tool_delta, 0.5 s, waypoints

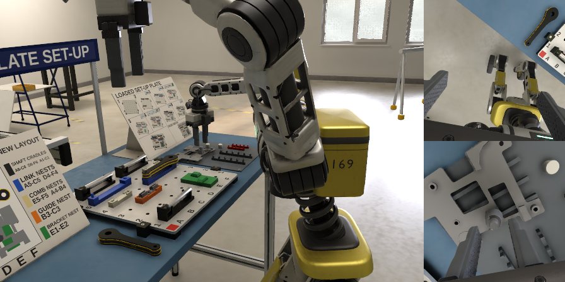R -61 477 1447, -1 100 0, 70 0 71, 35. L -143 90 649, 0 100 0, 6 0 100, 110. Base. Camera 1403, -1 31 95, 100 4 0

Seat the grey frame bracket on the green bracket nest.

R500499529500500500500
